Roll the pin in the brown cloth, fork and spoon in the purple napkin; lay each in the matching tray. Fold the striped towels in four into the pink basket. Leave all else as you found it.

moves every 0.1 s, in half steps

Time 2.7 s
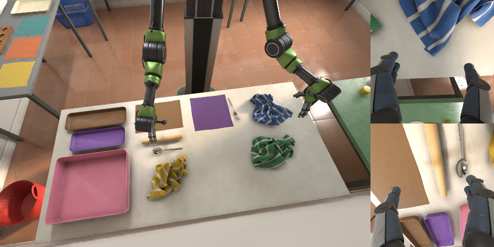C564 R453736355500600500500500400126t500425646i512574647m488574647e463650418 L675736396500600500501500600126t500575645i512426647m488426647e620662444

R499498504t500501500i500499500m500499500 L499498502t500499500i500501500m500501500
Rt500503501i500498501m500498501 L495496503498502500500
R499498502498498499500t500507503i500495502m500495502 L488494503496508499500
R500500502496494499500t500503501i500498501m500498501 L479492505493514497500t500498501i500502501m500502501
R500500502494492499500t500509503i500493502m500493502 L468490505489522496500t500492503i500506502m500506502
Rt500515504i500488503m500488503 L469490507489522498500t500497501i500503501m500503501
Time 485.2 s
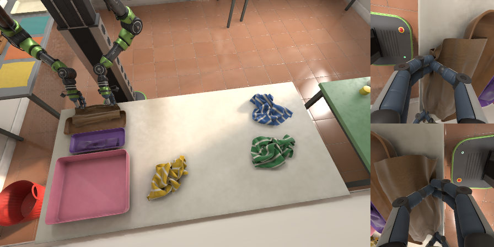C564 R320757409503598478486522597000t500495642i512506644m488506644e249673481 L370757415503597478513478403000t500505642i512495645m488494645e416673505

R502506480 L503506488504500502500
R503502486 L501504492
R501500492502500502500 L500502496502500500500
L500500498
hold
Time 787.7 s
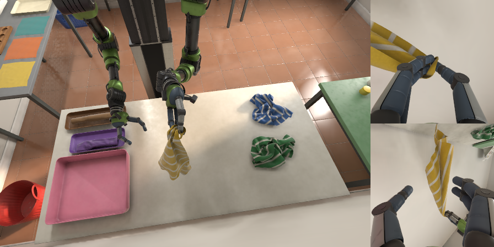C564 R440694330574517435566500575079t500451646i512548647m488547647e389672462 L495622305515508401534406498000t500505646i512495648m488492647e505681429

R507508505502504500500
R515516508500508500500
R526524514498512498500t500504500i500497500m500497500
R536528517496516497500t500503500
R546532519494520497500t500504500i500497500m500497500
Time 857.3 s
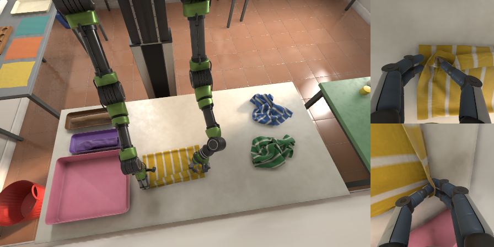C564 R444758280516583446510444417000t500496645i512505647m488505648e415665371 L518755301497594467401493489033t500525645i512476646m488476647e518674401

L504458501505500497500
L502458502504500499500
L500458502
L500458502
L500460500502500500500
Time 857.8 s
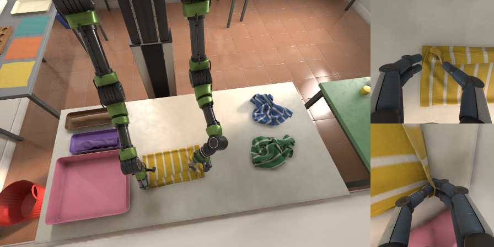C564 R444758280516583446510444417000t500496645i512505647m488505648e415665371 L518746301499595470401495488040t500529645i512472646m488472647e517674402

L500472502
L500484502
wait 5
L498498502
hold
hold
L499502506502500500500
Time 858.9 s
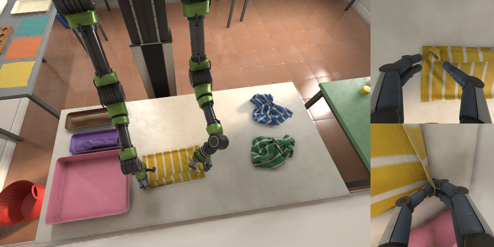C564 R444758280516583446510444417000t500496645i512505647m488505648e415665371 L518743301499596471401495488040t500529645i512472646m488472647e517674403

L502506512504500501500
L505514521504498499500
L506522525504498499500
L506530525504500499500
L507534521506500501500
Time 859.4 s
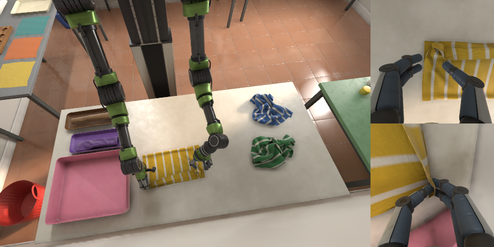C564 R444758280516583446510444417000t500496645i512505647m488505648e415665371 L519746305499596473401496487040t500529645i512472646m488472647e517675404

L504540515506502501500
L503544508506502501500
L501546504
L502540500498500500500
L503526496494498499500
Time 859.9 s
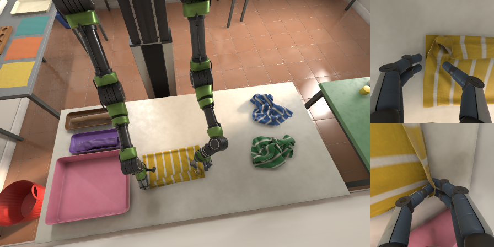C564 R444758280516583446510444417000t500496645i512505647m488505648e415665371 L520756306498597476401496488040t500529645i512472646m488472647e518673401

L504514488492498497500
L506504475
L508502461498500500500
L509500451502500500500
L509500449504500501500
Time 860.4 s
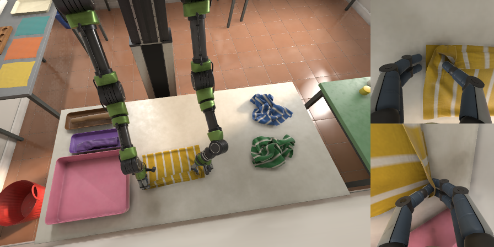C564 R444758280516583446510444417000t500496645i512505647m488505648e415665371 L522758300499596474401496488040t500529645i512472646m488472647e520670394

L509498453
L508498457500500498500
L507498463493500495500
L507498465487500490500
L506498473485500490500
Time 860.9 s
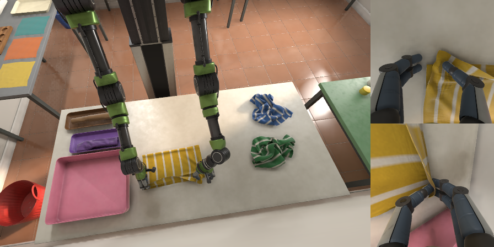C564 R444758280516583446510444417000t500496645i512505647m488505648e414665371 L524758290502596472401498488040t500529645i512472646m488472647e523661381

L505496480487498492500
L503496490491498495500
hold
hold
hold
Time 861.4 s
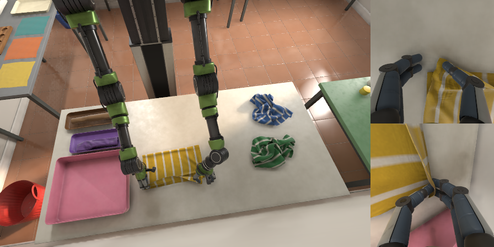C564 R444758280516583446510444417000t500496645i512505647m488505648e414665371 L525758287506594466401501487040t500529645i512472646m488472647e522661381

hold
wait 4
L499496508498502502500
L499494510497504504500t500499500m500501500
L498494514501506508500t500496499i500503499m500503499
L498492516504506513500t500498500i500502500m500502500
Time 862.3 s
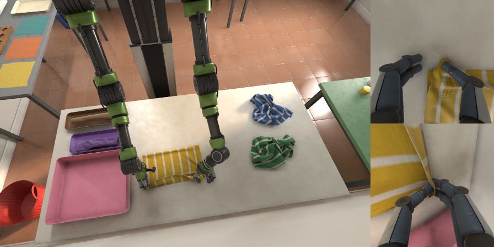C564 R444758280516583446510444417000t500496645i512505647m488505648e414665371 L525758288502594466401498489037t500527645i512473646m488473646e523662382

L499490518502508514500t500497500i500503500m500503500
L499492520496508514500t500501500i500499500m500499500
L499492518492506511500t500501500i500500501m500499500
L498494516493506507500i500499500m500499500
hold
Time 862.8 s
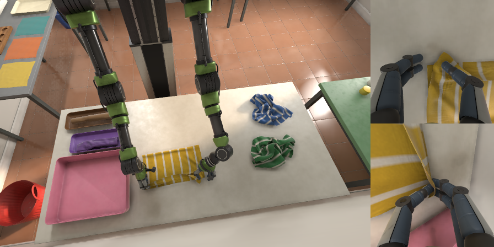C564 R444758280516583446510444417000t500496645i512505647m488505648e414665371 L524757291493593464401490494037t500527645i512474647m488474646e524663385

L499496506
hold
hold
hold
hold
hold
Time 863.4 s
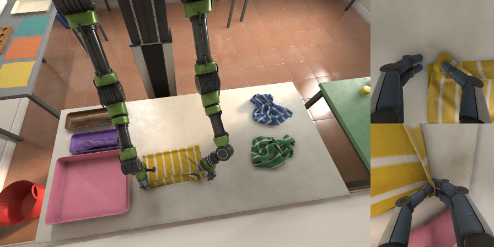C564 R444758280516583446510444417000t500496645i512505647m488505648e414665371 L524757291492593464401490495037t500527645i512473646m488474646e525664385

Re500506498 Le498508502
Re497518504 Le497524510
Re497534510 L497496504e495540518
R500496502e496544514 Le493550521
Re496550514 Le493556521
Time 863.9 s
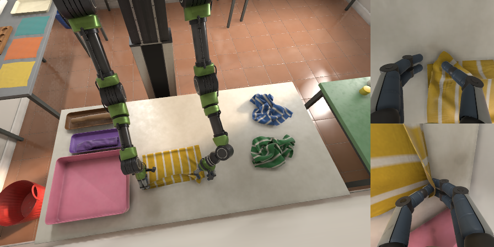C564 R444758280516583446510444417000t500496645i512505647m488505648e414670373 L524757291492593464401490495037t500527645i512473646m488474646e524670388

Re496556514 L500496502e493560519
Re496558514 Le495562520
Re496558512 Le496562516
Re497556508 Le496558514
Re497550506 Le497552510
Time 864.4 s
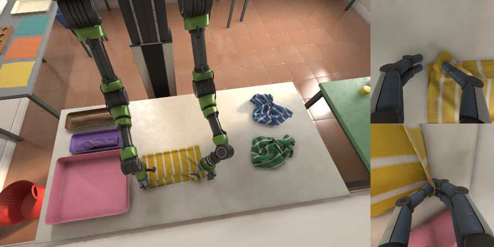C564 R444758280516583446510444417000t500496645i512505647m488505648e413682377 L524757292492593464401490495037t500527645i512473646m488474646e522683393

R498500502e497544504 Le497546506
Re498536500 L500500502e499538504
Le500528502
hold
hold
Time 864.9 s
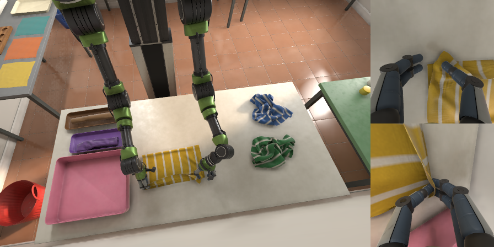C564 R444758280516583446510444417000t500496645i512505647m488505648e412690378 L524757291492593464401490495037t500528645i512473646m488474646e522691395

hold
hold
L496498497504502499500
L493496495508506497500
L489494490515512496500
L486496488517518494500
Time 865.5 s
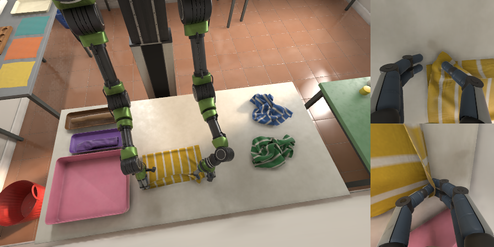C564 R444758280516583446510444417000t500496645i512505647m488505648e412690378 L523756290492595469400491498037t500527645i512473646m488474646e522689391

L484494484517520492500
L484496486516520490500
L486498488512518490500
L487502490508518489500
L487508490511518492500
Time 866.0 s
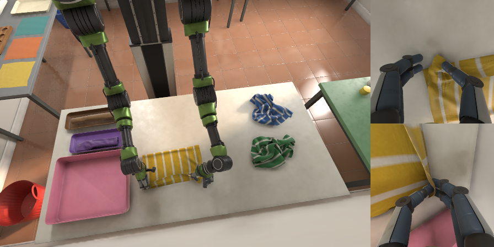C564 R444758280516583446510444417000t500496645i512505647m488505648e412690378 L521757287496598479401498512037t500528645i512473646m488474646e522682380

L489512492515518494500
L493512495513516496500
L494510499507514497500
hold
L497500504
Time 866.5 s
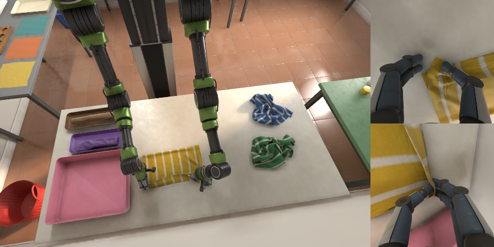C564 R444758280516583446510444417000t500496645i512505647m488505648e412690378 L519759286496599486402500522037t500527645i512473646m488474646e523672370

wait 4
L499500504
L499502506
L499502506
Lm500499500
hold
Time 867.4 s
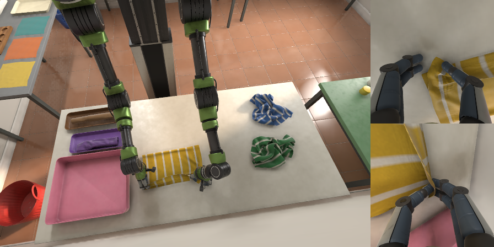C564 R444758280516583446510444417000t500496645i512505647m488505648e412690378 L519760286497599485402500522037t500528645i512473646m488474646e523672369

hold
Lm500499501
hold
Lt500499500i500501500m500500501
L497502506t500495499i500504499m500503500
L497502506500500500500t500491498i500507499m500506499
Lt500486495i500511497m500511497
L497500506498500498500t500489497i500509498m500510498
L497500506t500491497i500508498m500509498
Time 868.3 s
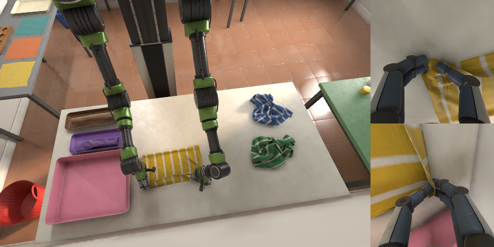C564 R444758280516583446510444417000t500496645i512505647m488505648e412690378 L519760286497599486402500522019t500517642i512481645m488480645e522672370

Lt500498500i500503500m500503500
L497498504t500509505i500494503m500495503
L497500504t500507504i500495503m500495503
L497502504500500498500t500502502i500499501m500498502
L497504504t500494498i500505499m500502500
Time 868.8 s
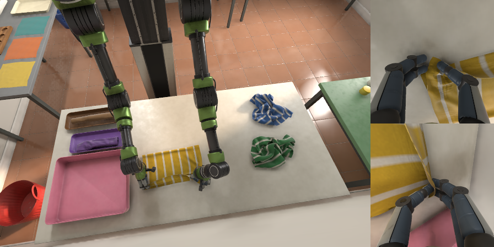C564 R444758280516583446510444417000t500496645i512505647m488505648e412690378 L519760286498599485402501522019t500518645i512481646m488484645e522673370

L497502504500500498500t500492497i500507498m500504499
L495502503498500498500t500489496i500509497m500508498
Li500507498
L495500505498500498500t500492497i500507497m500507498
Lt500495499i500505499m500505500
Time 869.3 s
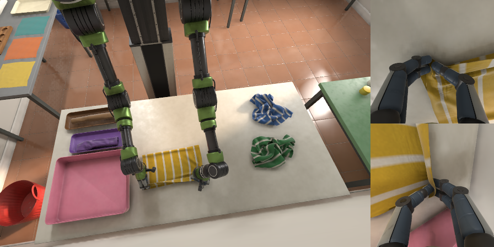C564 R444758280516583446510444417000t500496645i512505647m488505648e412690378 L519761286500599484402503522000t500506640i512491643m488491643e521674371

L495500505499498496500t500496499i500504499
Lt500498500i500502500
L495502503499500496500t500496499i500503500m500505499
L497502504501500496500t500497499
L497502504499500496500t500495498i500504499m500506498
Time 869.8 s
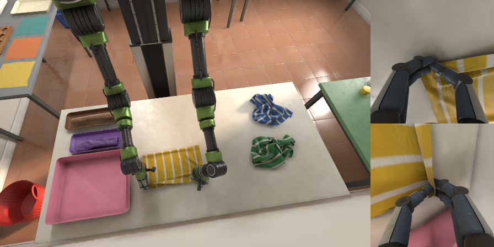C564 R444758280516583446510444417000t500496645i512505647m488505648e412690378 L518760287503599484402506521000t500505641i512495643m488491644e520675373

L495502503499500496500t500494498i500504499m500507498
L495502503499500494500
L495502503499500494500i500504499
L497502506499500492500t500494498m500508498
L495502505497498492500
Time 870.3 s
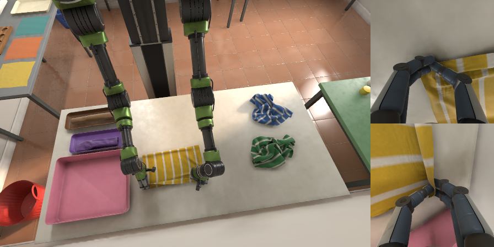C564 R444758280516583446510444417000t500496645i512505647m488505648e412690378 L518760287507598483403511521000t500504641i512496644m488491644e519677374

Lt500493497i500505498
L497502504499500496500m500509497
hold
Lt500493497
Li500505498
hold
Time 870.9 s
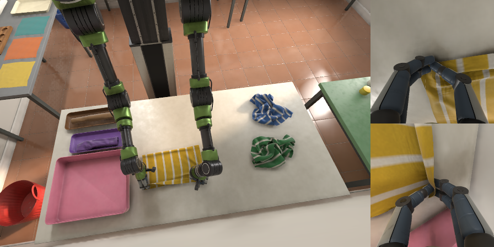C564 R444758280516583446510444417000t500496645i512505647m488505648e412690378 L518760287511598482403514521000t500504642i512496644m488491645e518678375

hold
L499492506m500510497
L501486508
L501480510t500492496
L501478510t500494497i500504499m500508497
L501476508t500498500i500500501m500504499
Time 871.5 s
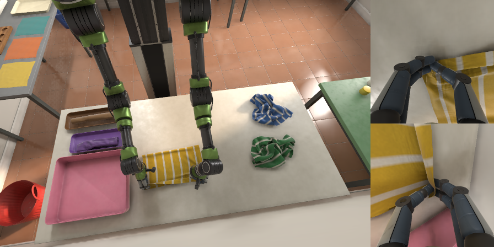C564 R444758280516583446510444417000t500496645i512505647m488505648e412691378 L518758288510598482403514521000t500504642i512496644m488492645e517680378

L501478508t500499500m500503499
L501484506
Lm500504499
hold
hold
hold
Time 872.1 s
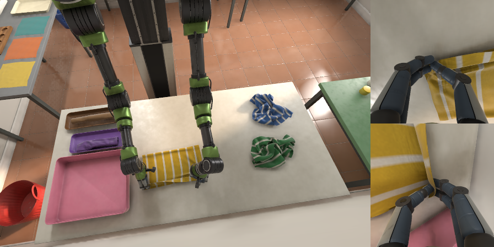C564 R444758280516583446510444417000t500496645i512505647m488505648e412690378 L518755288510598482403514521000t500505643i512495645m488492646e517682379

hold
hold
L500498500
hold
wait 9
R499494504 L499494506498500502500
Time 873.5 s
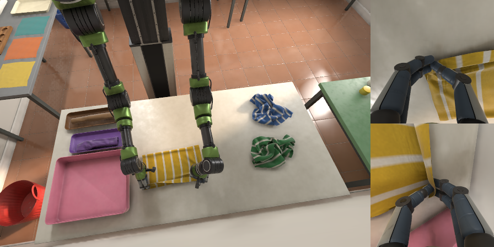C564 R444758280516583446510444417000t500496645i512505647m488505648e412690378 L518755288510598482403514521000t500505643i512495645m488492646e517681379

R499488506 L498488512495500503500
R499478510496500497500 L499482520487502504500
R498472514492500497500 L498476526481502505500
R498466516490500497500 L500470530477504507500
R498462516490500497500 L497466532477504507500
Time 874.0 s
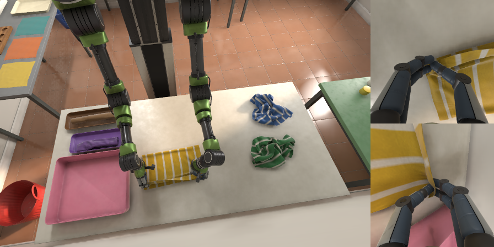C564 R444753282518580443509441420000t500496645i512505647m488505648e411693382 L518751292506596472403512521000t500505643i512495645m488492646e517688388

R497462518490500497500 L499466532479506507500
R498462516490500497500 L497468532481506507500
R498464516492500497500 L498468530483506508500
R498464514492500497500 L498470528485506506500t500497499
R498470514 L499474524489504504500
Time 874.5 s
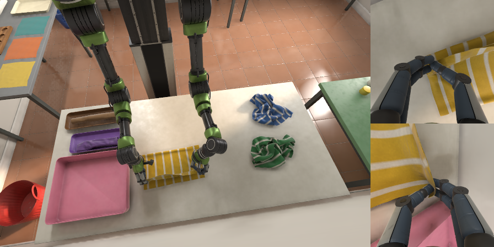C564 R443745285519576438508436423000t500496645i512505647m488505648e410696388 L518744298500591459403511523000t500505643i512495645m488492646e517695401

R499478510494500499500 L499480518491504505500
R499488506 Li500502499m500504498
hold
hold
hold
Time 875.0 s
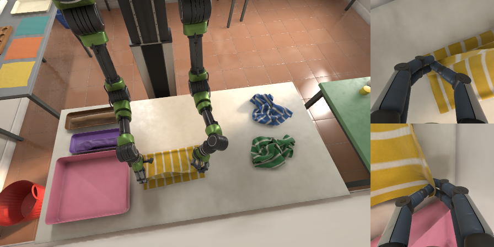C564 R443743285520575437508435425000t500496645i512505647m488505648e409696390 L518743299498590456403509524000t500505643i512495645m488492646e517696404

hold
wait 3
R499490508498500500500 L497490508496500497500
R498482514496500497500 L496482516493502495500
R494468525490500497500 L494468527485502492500
R493458535486500496500 L493458535477504489500
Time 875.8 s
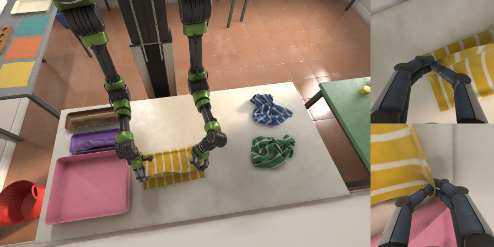C564 R443740288520573435507432427000t500496645i512505647m488505648e408697393 L517739302500588452404514525000t500505643i512495645m488492646e516697407

R492452543482500495500 L491452545472504486500
R491450547480500495500 L491450549472504484500
R491452549481500493500 L491452551472504484500
R493454551483500493500 L490454553474504484500
R493458551485500494500 L490458553476504486500
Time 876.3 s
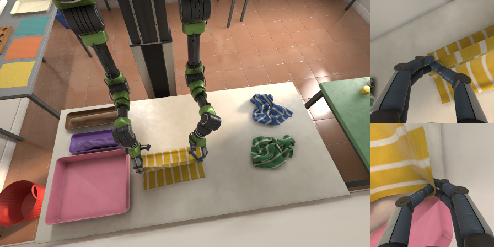C564 R441730297523563426504423436000t500496645i512505647m488505648e404701406 L515729312508576435407529523000t500505643i512495645m488492646e511702424

R492462553484500496500 L490460555478502487500
R490466555484500496500 L490464557480502487500
R490470557486500498500 L489468559482502485500
R489470559486500498500 L489470561482502485500
R491472559486500498500 L489472561482500487500
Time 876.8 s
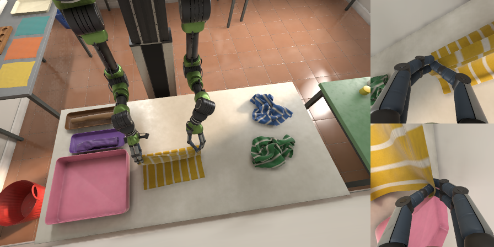C564 R440723309524554420502417444000t500496645i512505647m488505648e400703420 L514722323514565425411541520000t500505643i512495645m488492646e508703442

R491472561484500498500 L489474561484500488500
R491474561484498500500 L491474563484500488500
R489476563484498500500 L490476565486500488500
R489478565486498500500 L488478567485500490500
R488480567486498502500 L488480567485500490500
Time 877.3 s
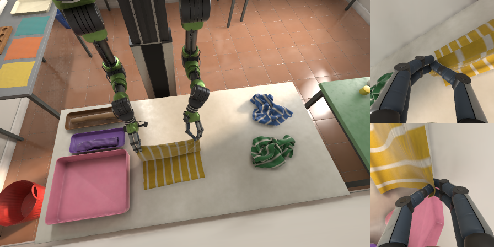C564 R438717322525545415502411454000t500496645i512505647m488505648e394702436 L512717336519554418415551514000t500505643i512495645m488492646e506700460

R488482567486496502500 L488480569486500488500
R490484567486496502500 L488484569488500488500
R490488565486496502500 L489486565490502488500
R492492553490496503500 L492492555493502491500
R494494542492496503500 L494494542495502493500
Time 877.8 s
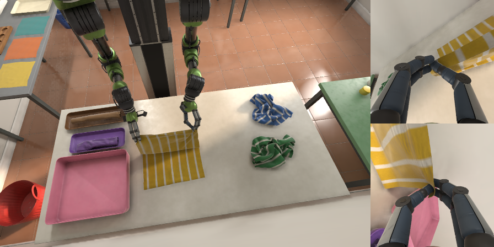C564 R436714335527538411505407462000t500496645i512505647m488505648e385697452 L509714350522546414419558511000t500505643i512495645m488492646e506693479

R497496524 L497498524
hold
hold
hold
hold
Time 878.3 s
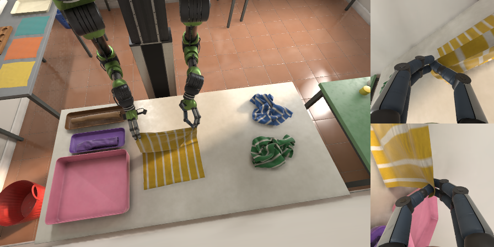C564 R435714337528536411506407464000t500496645i512505647m488505648e383695455 L509713352522545414420559510000t500505643i512495645m488492646e506691483

hold
hold
L500502500
hold
hold
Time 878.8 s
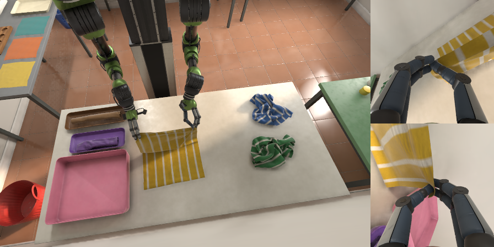C564 R435714337528536411506407464000t500496645i512505647m488505648e383695455 L509714351522545414420559510000t500505643i512495645m488492646e506691483

hold
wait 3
R501502492 L501500492502500502500
R502504484502502500500 L505502482503498505500
R504506470506502499500 L507504467505498507500
R506508458508502499500 L509506455507498507500
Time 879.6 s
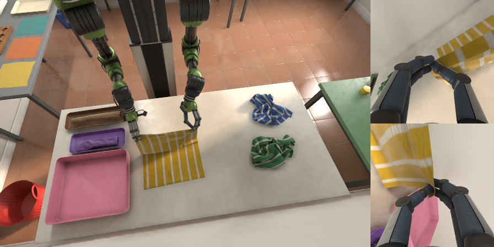C564 R436715334527538411505408462000t500496645i512505647m488505648e385697453 L510714348522547415418557511000t500505643i512495645m488492646e506693479

R507512451510502499500 L510510445509500509500
R508514447512502500500 L511512441511500510500
R508516447512500500500 L511514441513500510500
R507516449512500500500 L510516443513500510500
R507518451512502500500 L510518445513502510500
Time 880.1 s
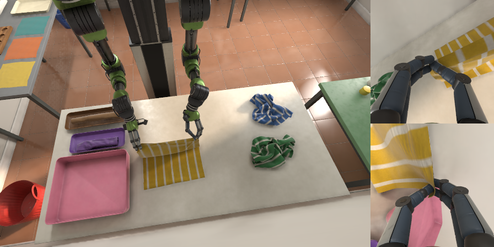C564 R437718323527544414505411455000t500496645i512505647m488505648e392701440 L512717337518555418415551515000t500505643i512495645m488492646e505699463

R507520451512502500500 L510520447512502512500
R507524451512502500500 L510522447512502512500
R507526453512502500500 L509526449512502512500
R507528454512502500500 L509528449512502512500
R507530454512502500500 L507532451512502512500
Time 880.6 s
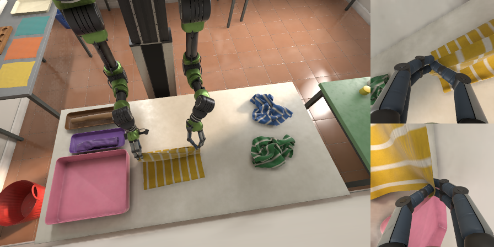C564 R439724312525552419504415447000t500496645i512505647m488505648e398703427 L514723324512564424411541521000t500505643i512495645m488492646e507702446

R505532454514502502500 L507534453514500512500
R504534456514502502500 L507536454516500512500
R506536456514502502500 L509538455516500512500
R506536458514502502500 L509538455517502511500
R506538458514502502500 L507540454517500511500
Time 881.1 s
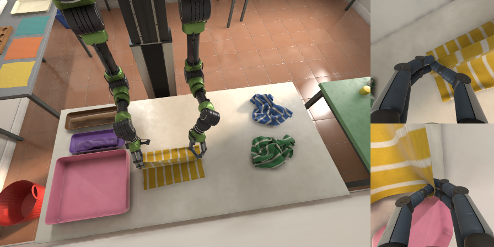C564 R440732302523561424504421438000t500496645i512505647m488505648e402702415 L515732314505573432408530525000t500505643i512495645m488492646e510703432

R506538460514500504500 L506540456517500511500
R506538460514500504500 L506540458519498511500
R506538460514500504500 L508540459519496511500
R505540462514500504500 L508542459521496511500
R505542462516500504500 L506544458523494511500
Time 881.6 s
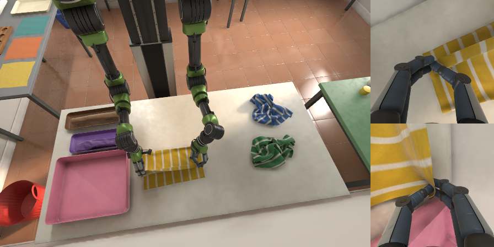C564 R442741293521569431506428431000t500496645i512505647m488505648e405701403 L517741305500582443406519527000t500505643i512495645m488492646e513700417

R505542464516500504500 L506544460525494512500
R503544466518500505500 L505546462527494510500
R503544468517500507500 L505546464529494510500
R502544470519500507500 L505546466531494509500t500497499m500505498
R504544472519500507500 L503546468529494506500m500504498
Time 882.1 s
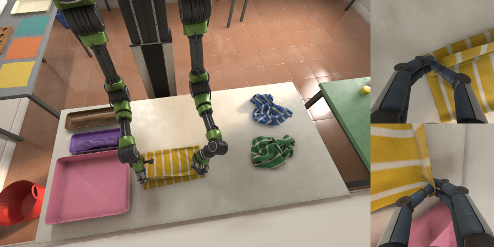C564 R442751286518578440509438422000t500496645i512505647m488505648e409697390 L518752297496592462403506525000t500505643i512495645m488492646e517694400

R501542476518500505500 L502544470528492504500t500496499i500503499m500506498
R501536482516500504500 L501536478524492501500t500494497i500504498m500507497
R499526490512500504500 L500526486518494501500t500493497i500505498m500508497
R501514496 L499514494512496500500t500494497i500504498m500507497
Lt500498499i500501500m500505498
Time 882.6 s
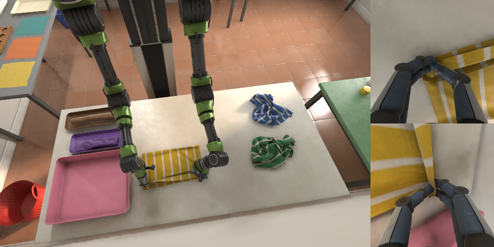C564 R443758283516583447510446417000t500496645i512505647m488505648e411692381 L518759293496597475402501522000t500504643i512496645m488492646e520687387

R500500502
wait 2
Li500502499
hold
L500496502
hold
